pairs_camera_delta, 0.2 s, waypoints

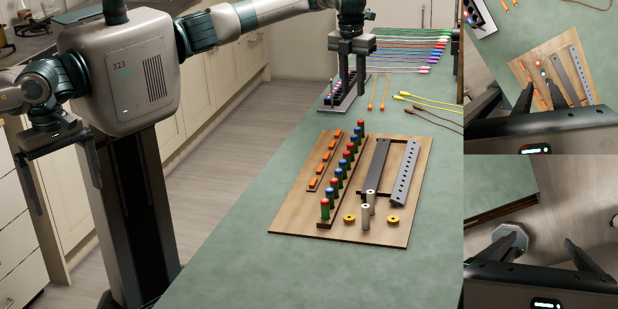R -348 87 1408, 11 88 47, -78 37 -50, 128. L 348 -186 1904, 11 88 46, 77 22 -60, 39. Base. Camera 960, -11 -88 -47

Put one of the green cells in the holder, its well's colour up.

L: position x=+25 y=+16 z=+45 rotation rx=-1.4 ry=-11.0 rz=-5.8 grip=-4 | base forward=+0 left=+0 turn_left=+0.0
